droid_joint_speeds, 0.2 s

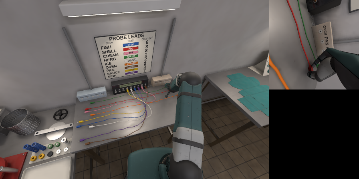R joints 15 62 85 -15 -49, 728 -192 864, 21 -52 -83, 92 38 -1, 6, tips 15 32 124, 15 64 126, 6 43 74. Torso joints 710. Base. Head 0 48. Camera 18 173 1661, 67 -1 -74, -1 -100 0

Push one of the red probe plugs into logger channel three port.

[0.00, 0.00, 0.00, 0.00, 0.00, 1.00, 0.001, 0.013, 0.000, 0.000, -0.019, -0.002, 0.000, 0.000, 0.000, 0.000, 0.000, 0.000, 0.00, 0.00, 0.00]
